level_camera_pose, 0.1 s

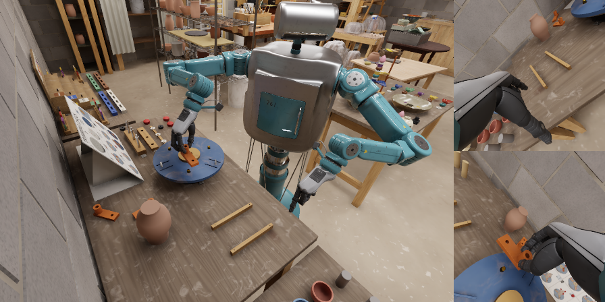R -133 497 660, 0 100 0, -63 0 -78, 15, tips 16 29 124, 24 59 126, 7 60 125. L 275 593 506, 0 100 1, 79 0 61, 72, tips 15 12 123, 16 -106 124, 6 -44 74. Base. Camera 706, 2 61 79, 100 -3 0
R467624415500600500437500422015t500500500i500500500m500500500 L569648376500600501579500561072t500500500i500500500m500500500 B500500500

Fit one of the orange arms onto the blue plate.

R471626421500600500451500413001t502516495i498491497m500494497 L569648377500600501579500561072t500499501i500501500m500500501
